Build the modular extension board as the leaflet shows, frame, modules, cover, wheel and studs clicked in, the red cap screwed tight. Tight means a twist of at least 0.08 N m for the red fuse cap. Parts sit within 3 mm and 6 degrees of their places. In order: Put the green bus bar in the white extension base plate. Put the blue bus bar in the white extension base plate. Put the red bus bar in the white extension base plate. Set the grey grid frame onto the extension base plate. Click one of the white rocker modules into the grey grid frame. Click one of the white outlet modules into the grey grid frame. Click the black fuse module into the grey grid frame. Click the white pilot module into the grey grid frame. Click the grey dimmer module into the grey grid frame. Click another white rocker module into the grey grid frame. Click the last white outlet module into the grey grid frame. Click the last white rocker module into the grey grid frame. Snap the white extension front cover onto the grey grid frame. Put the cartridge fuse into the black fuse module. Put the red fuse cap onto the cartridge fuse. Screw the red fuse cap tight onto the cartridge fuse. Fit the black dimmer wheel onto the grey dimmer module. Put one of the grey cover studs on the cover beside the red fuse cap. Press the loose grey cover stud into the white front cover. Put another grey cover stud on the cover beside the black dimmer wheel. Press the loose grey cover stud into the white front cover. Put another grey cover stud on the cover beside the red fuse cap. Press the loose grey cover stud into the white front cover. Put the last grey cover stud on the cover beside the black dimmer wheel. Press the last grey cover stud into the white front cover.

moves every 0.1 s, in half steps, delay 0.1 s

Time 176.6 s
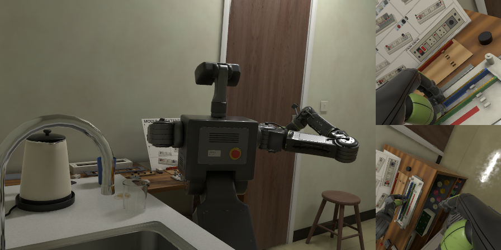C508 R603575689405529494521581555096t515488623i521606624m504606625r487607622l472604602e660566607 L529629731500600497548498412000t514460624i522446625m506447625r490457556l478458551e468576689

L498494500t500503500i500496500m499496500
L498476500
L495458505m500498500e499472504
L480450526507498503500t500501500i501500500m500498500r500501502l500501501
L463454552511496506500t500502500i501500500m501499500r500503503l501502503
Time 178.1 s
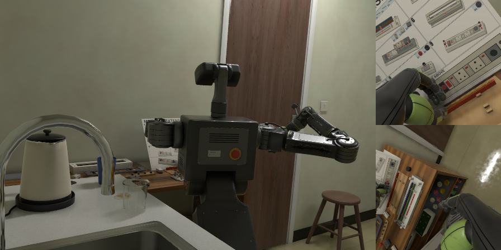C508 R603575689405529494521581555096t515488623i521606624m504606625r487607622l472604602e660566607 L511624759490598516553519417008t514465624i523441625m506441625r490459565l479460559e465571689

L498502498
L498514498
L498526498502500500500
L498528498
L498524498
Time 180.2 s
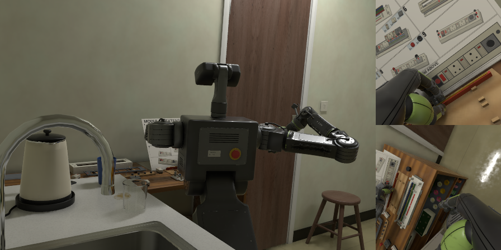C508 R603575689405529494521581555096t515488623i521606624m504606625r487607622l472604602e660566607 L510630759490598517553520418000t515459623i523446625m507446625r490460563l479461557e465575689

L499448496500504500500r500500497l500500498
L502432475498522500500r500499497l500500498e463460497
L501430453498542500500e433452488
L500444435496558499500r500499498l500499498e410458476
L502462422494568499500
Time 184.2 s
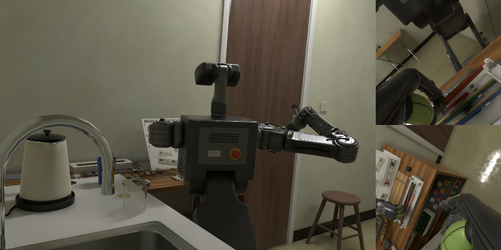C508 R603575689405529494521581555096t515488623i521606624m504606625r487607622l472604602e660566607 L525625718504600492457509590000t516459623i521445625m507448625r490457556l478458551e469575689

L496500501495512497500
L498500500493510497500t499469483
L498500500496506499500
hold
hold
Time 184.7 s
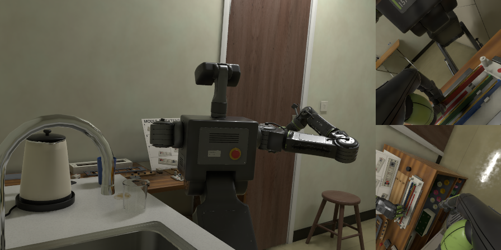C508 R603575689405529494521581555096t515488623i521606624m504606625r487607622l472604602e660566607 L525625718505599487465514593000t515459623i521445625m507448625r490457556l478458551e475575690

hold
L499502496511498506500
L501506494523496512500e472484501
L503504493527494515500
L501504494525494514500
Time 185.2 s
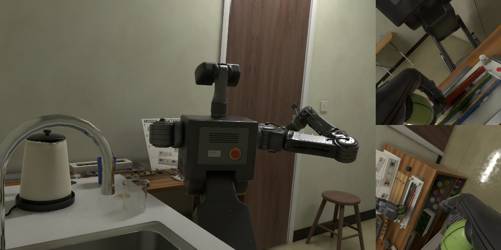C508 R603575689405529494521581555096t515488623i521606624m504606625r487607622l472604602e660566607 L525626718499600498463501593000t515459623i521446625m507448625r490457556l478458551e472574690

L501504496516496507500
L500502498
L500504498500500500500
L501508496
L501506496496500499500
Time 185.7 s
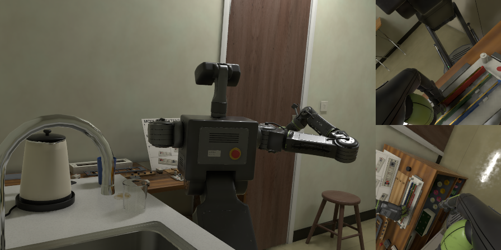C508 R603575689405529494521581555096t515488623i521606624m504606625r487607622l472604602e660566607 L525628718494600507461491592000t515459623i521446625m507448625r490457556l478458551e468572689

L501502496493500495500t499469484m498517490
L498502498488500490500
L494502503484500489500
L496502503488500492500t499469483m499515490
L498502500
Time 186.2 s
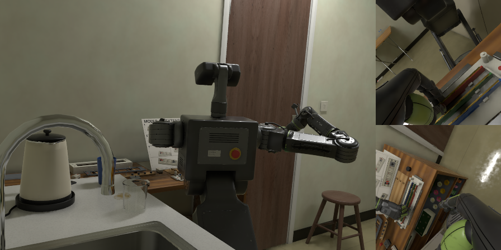C508 R603575689405529494521581555096t515488623i521606624m504606625r487607622l472604602e660566607 L525629717500600497461503592000t514459623i521446625m505448625r490457556l478458551e470575689

hold
hold
hold
Lt498484493i500511496m499508496
L499498496t500501500i500501500m500501500
Lt500502500i500498500m500498500
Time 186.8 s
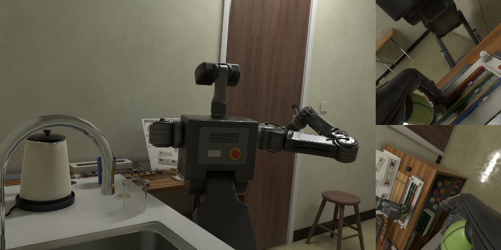C508 R603575689405529494521581555096t515488623i521606624m504606625r487607622l472604602e660566607 L525630717501600497461503592000t514460623i521445625m506448625r490457556l478458551e470576689

L497494496t500503500i499497500m500497500
L498472498
L489448498500496500500m500498500
L455444496500480500500m500497500r500501502l500501501e440468497
L413458494500464500500t500501501i502499500m501497500l501502503
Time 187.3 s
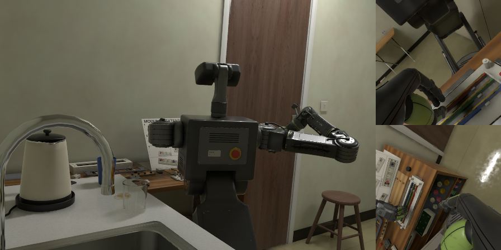C508 R603575689405529494521581555096t515488623i521606624m504606625r487607622l472604602e660566607 L524623717501600497458503591005t515463623i520442625m506444625r490457556l478458551e468573689

L383476493500450500500r500502506l501502506
L373492493500444500500t500501501i502499500r500501504l501501503
L371498494500444500500i502500500m500499500e371500430
L373498493500444500500i501500500r500500502l500500502e384498422
L373498493500444500500l500500502e397496417
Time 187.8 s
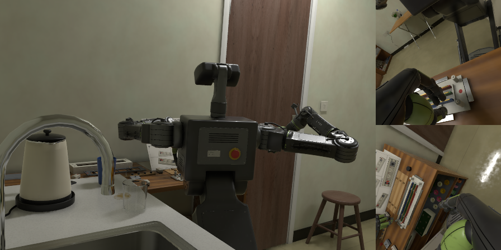C508 R602575689405529494521581555096t515488623i521606624m504606625r487607622l472604602e660566607 L493618715502600498421502562008t514465624i523442625m506442625r490459561l478460556e435571677

L373500493500444500500r500500502e408494411
L373500493500444502500r500500502l500500502
L373498493500444502500r500500502
L373498493500444500500r500500502
L373500493500442500500l501501501
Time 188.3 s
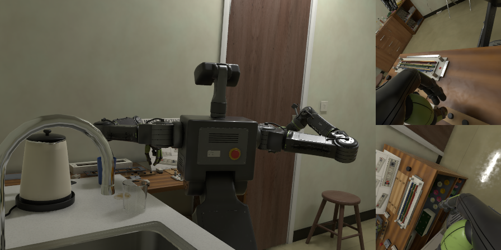C508 R603575689405529494521581555096t515488623i521606624m504606625r487607622l472604602e660566607 L458618713501600500401501513008t515465625i523442625m506441625r490459565l478460559e412570654

L373500495500442502500r500501501e463490419
L373498495500444502500e471486430
L375498495500446502500e478490435
L383504495500448502500e484496446
L416514497500462502500e490498469
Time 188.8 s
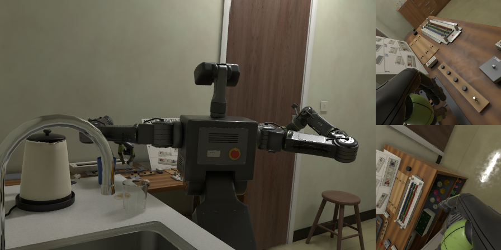C508 R603575689405529494521581555096t515488623i521606624m504606625r487607622l472604602e660566607 L424618711500600500408500462008t515465625i523442625m506441625r490460566l479461560e402568634

L453526499500480500500
L482520499500492500500
hold
hold
hold
hold
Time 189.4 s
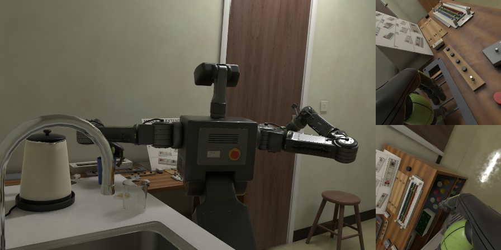C508 R603575689405529494521581555096t515488623i521606624m504606625r487607622l472604602e660567607 L415622711500600500414500449008t515465625i523442625m506441625r490460566l479461560e401569629

hold
L502498502
L503500504
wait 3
L500504500t500512500i500488500m500488500
L500510500t500516500i500484500m500484500
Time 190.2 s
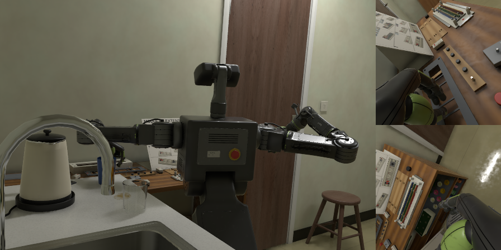C508 R603575689405529494521581555096t515488623i521606624m504606625r487607622l472604602e660567607 L416622711500600500414500449008t515465625i523442625m506441625r490460566l479461560e401569629

L500514498
L500514498498498500500
L500516500
L500518502
L500518500
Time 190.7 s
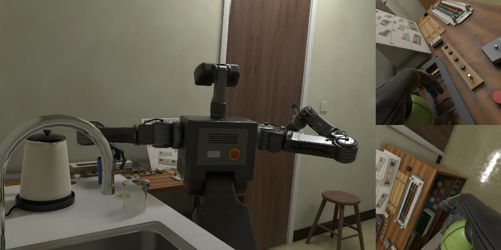C508 R603575689405529494521581555096t515488623i521606624m504606625r487607622l472604602e660567607 L416626711500600500414500448040t514480624i523426625m506425625r490460566l479461560e401570629

L500516500
L500510500t501500500
hold
hold
hold
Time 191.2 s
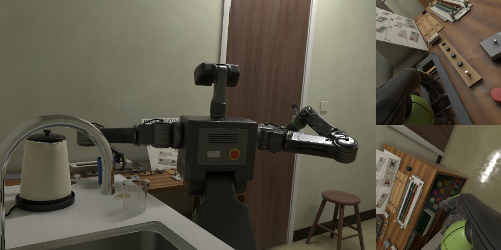C508 R603575689405529494521581555096t515488623i521606624m504606625r487607622l472604602e660567607 L415630711500600500414500448040t515481624i523426625m506425625r490460566l479461560e401571630

Lt500488500i500512500m500511500
hold
Lt500489500i500511500m500511500
Lt500494498i500502499m500501499r500500499l500500499
Lt501483494i499506497m500504497r500500497l500500498
Lt503473490i498511496m499509495l501500497
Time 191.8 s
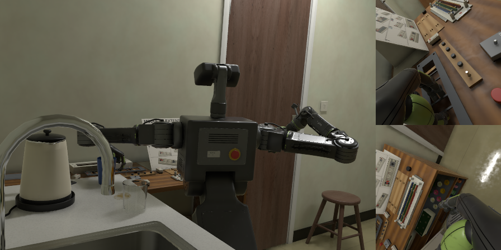C508 R603575689405529494521581555096t515488623i521606624m504606625r487607622l472604602e660567607 L416630711500600500414500448024t515474625i524434626m506434626r490460566l479461559e401571630

L500484500t503474490i498513495m499511495r500500497
L500458500t503475491i498515495m499514495r500500497l501499497
L501430486
L505412460500498500500r500500497l500500498
L534420451r500500497l500500498
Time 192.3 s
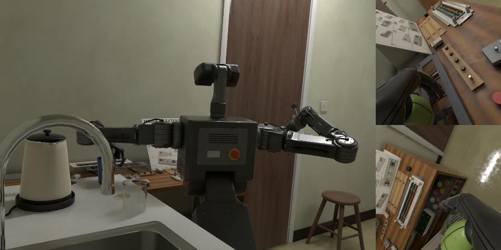C508 R602575689405529494521581555096t515488623i521606624m504606625r487607622l472604602e660567607 L416622710500600500414500448022t515471624i523434625m506434625r490460561l479460555e401569628

L579448467500498500500e493478463
L614478491500498500500t503474490m500512495r500499497l500499498
L627498513
L626508523
L627510527r500499499l500499499
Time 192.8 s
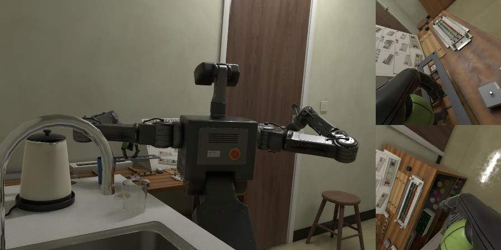C508 R603575688405529494521581555096t515488623i521606624m504606625r487607622l472604602e660566607 L437610704499600500415500447022t515471624i524434625m507434625r490460557l479460552e399565622

L625510528500498500500e517504570
L625510526e522502575
L625508526r499499499l500499499e530498582
L625510528
L625510528
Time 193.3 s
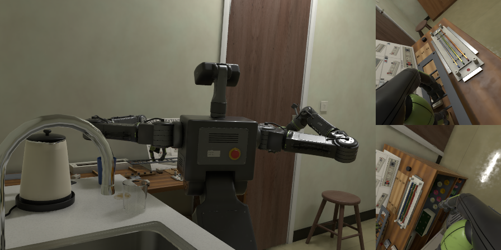C508 R603575689405529494521581555096t515488623i521606624m504606625r487607622l472604602e660566607 L471614712499600500416499446022t515471624i524434625m507434625r490459556l478459551e405566642

L623510526
L623510526e566500590
L623508526502498498500e575496588
Re500502500 L623508526
L620510524
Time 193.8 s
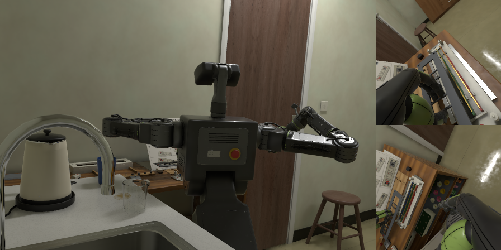C508 R603575689405529494521581555096t515488623i521606624m504606625r487607622l472604602e660567607 L505617719500600500416500446022t515471624i524434625m507434625r490458556l478458551e421566667

L599514520
L559530513
L523528506
L504514501
hold
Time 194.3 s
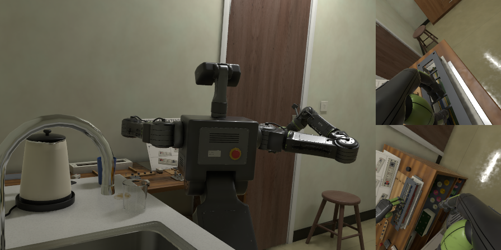C508 R603575689405529494521581555096t515488623i521606624m504606625r487607622l472604602e660567607 L527622724500600500416500446022t515471624i524434625m507434625r490458556l478458551e438569679

hold
hold
hold
hold
L496498499
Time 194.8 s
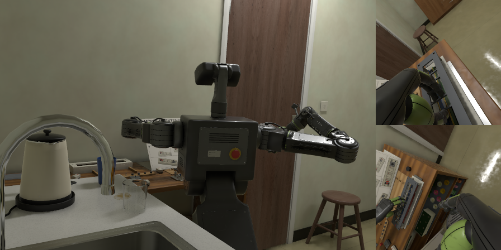C508 R603575689405529494521581555096t515488623i521606624m504606625r487607622l472604602e660567607 L527623724500600500416500446022t515471624i524434625m507434625r490458556l478458551e438569680

hold
hold
L498498498
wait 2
L500498498502498500500
L502502498
L502510498
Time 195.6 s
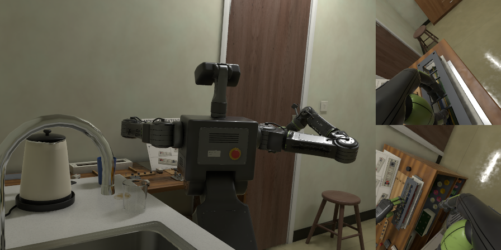C508 R603575689405529494521581555096t515488623i521606624m504606625r487607622l472604602e660567607 L527623724500600501416500445022t515471624i524434625m507434625r490458556l478458551e438569679

L500516498
L498518500
L498520500
L498522498
L498528498
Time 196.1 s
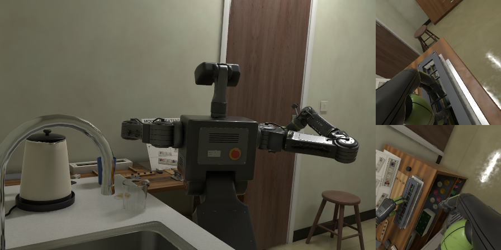C508 R603575689405529494521581555096t515488623i521606624m504606625r487607622l472604602e660566607 L527626724501600501416501445021t515471624i524434625m507434624r490458556l478458551e438572679

L498530498
L496530499498500502500
hold
hold
L496534499
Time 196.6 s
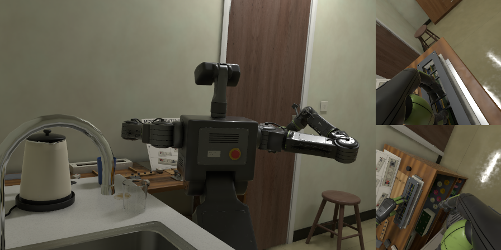C508 R603575688405529494521581555096t515488623i521606624m504606625r487607622l472604602e660566607 L527626724500600502416501445021t515471623i523435625m507434624r490458556l478458551e439572680

L496536499
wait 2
L496540499
L496544499
hold
L494544499
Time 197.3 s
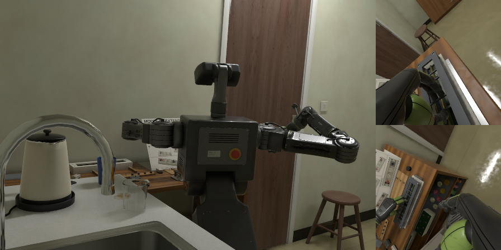C508 R603574688405529494521581555096t515488623i521606624m504606625r487607622l472604602e660566608 L528626724499600502417501445021t514472623i523435624m507435624r490458556l478458551e439572680

hold
hold
L494538499498486498500t502486497i499507499m499506499
L494528499498470498500t499500500i500501500m500501500
L494514499498452498500t501502500i500498500m500498500
L494496499498438498500t502504500i500495499m500497499
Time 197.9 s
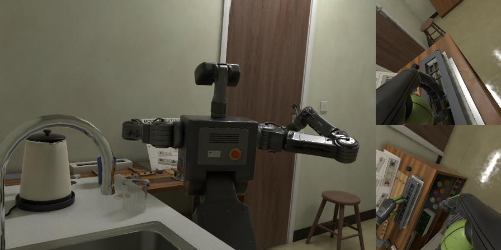C508 R603575689405529494521581555096t515488623i521606624m504606625r487607622l472604602e660566608 L528626724499600501425500434023t512472623i523435625m507433625r490458556l478458551e439572680

L496482499500434498500t503512501i500488500m500491500r500501502l500501501
L496470501502440498500t503526501i500476501m499477500r500501506l501502505
L494474503502458498500t503534499i500475501m499470499r500501505l500501503
L494484503502476500500t507537498m499465498l501502506
L493500503500486500500t510537497m496462498r500500502e509496504
